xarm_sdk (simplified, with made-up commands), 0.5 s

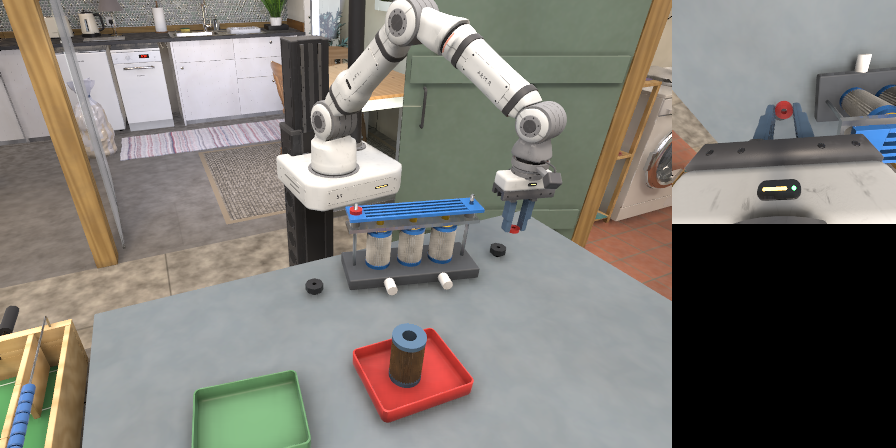R 671 122 119, 0 0 -100, -31 -95 0, 25. Camera 1187 -577 583, -76 40 -51, 46 89 0
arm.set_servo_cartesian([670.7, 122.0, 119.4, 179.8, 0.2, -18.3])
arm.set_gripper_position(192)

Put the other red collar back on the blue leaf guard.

arm.set_servo_cartesian([632.6, 71.4, 221.5, 179.8, 0.3, -18.3])
arm.set_gripper_position(5)
